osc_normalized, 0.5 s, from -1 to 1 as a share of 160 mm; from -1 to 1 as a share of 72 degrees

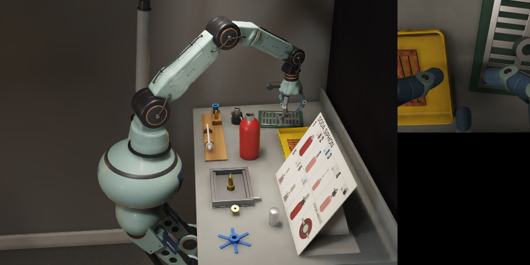R 532 235 100, 0 0 -100, 53 85 0, 49, tips 0 -32 147, 28 16 146, -28 16 146. Base. Camera 169 -1586 1124, -1 85 -52, 100 -1 -5

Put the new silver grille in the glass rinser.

[-0.117, 0.500, -0.196, 0.000, 0.000, 0.000, 0.31, 0.000, 0.000, 0.000, 0.000, 0.000, 0.000, 0.000, 0.000, 0.000, 0.000, 0.000, 0.000]
